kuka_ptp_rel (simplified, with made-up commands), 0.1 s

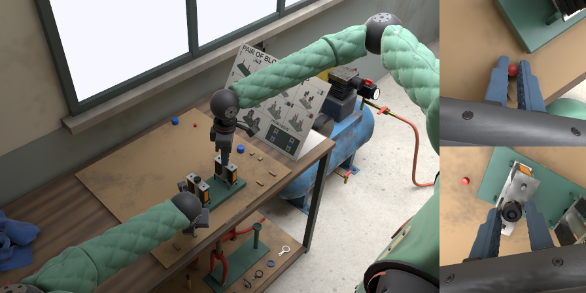R joints 94 44 -107 109 87 -75 -150, 728 -169 143, 0 0 -100, -58 82 0, 28. L joints 86 38 -115 115 -126 46 -136, 688 29 29, 29 -34 -89, -76 -65 0, 12. Torso joints 645. Camera 86 550 1050, 51 -55 -66, -74 -67 -1

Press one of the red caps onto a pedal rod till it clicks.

R: GRIP(0.3)
L: GRIP(0.0)
